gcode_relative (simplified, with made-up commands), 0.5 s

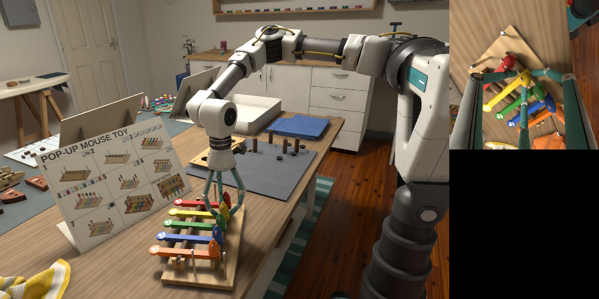R 502 12 74, 0 5 -100, -39 92 5, 37, tips 0 -24 198, 22 13 199, -22 13 199. Base. Camera 313 690 612, 23 -87 -44, -97 -23 -4

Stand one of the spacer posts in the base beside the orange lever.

G91 G1 X-0.1 Y-8.5 Z58.5 A0.0 B0.0 C0.0 S37.4
M100 (index) -0.8 -0.5 1.0
M100 (middle) 0.5 -1.1 0.1
